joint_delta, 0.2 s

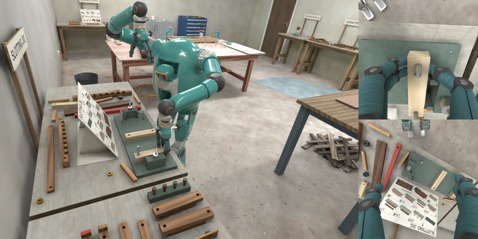R joints 113 34 -51 88 110 -115 -3, 372 5 400, 0 0 -100, 0 100 0, 126, tips 0 -75 146, 12 74 147, -12 74 147. L joints 80 57 -78 64 -86 78 82, 567 337 57, -1 -2 -100, 51 86 -2, 31, tips 0 24 145, 12 -24 146, -12 -23 147. Torso joints 483. Base. Camera 1232 835 721, -73 -46 -51, -57 82 8

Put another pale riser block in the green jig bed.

R500500500501500500501500 L494499499502497493500485t500468484i500526490m500527489
